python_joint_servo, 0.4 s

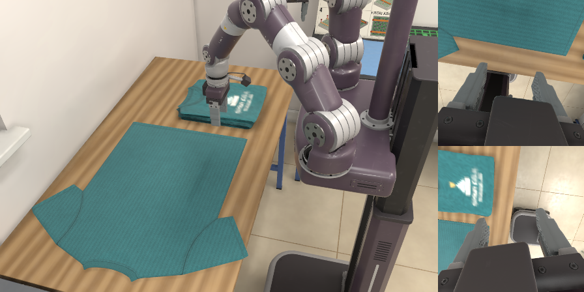R joints 57 4 8 114 -3 44 18, 250 -494 424, 6 -16 -98, -96 -29 -1, 70. L joints -35 39 4 99 0 37 34, 408 -60 268, 0 0 -100, -2 -100 0, 67. Torso joints 829. Base. Camera 68 1013 1090, 24 -73 -65, -96 -27 -4
right.servo_j([0.991, 0.076, 0.140, 1.991, -0.054, 0.760, 0.320])
right.gripper.move(0.070)
left.servo_j([-0.619, 0.689, 0.067, 1.736, 0.000, 0.652, 0.599])
left.gripper.move(0.067)
torso.move(0.829)
base.move(0.000, 0.000, 0.000)

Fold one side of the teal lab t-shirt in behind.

right.servo_j([0.984, 0.055, 0.177, 2.058, -0.040, 0.691, 0.145])
right.gripper.move(0.050)
left.servo_j([-0.589, 0.654, 0.101, 1.805, 0.000, 0.584, 0.478])
left.gripper.move(0.050)
